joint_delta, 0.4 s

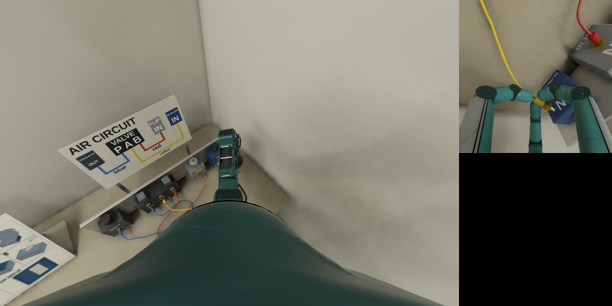R joints 0 25 70 -15 -110 -45, 527 5 879, 25 21 -95, 70 64 32, 11, tips 0 -14 134, 11 7 137, -13 7 138. Torso joints 792. Base. Camera 99 -1 1673, 53 0 -85, -1 -100 0

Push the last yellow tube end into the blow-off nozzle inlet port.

R481579252525641591489t500500499i490494494m510494493 B500500500
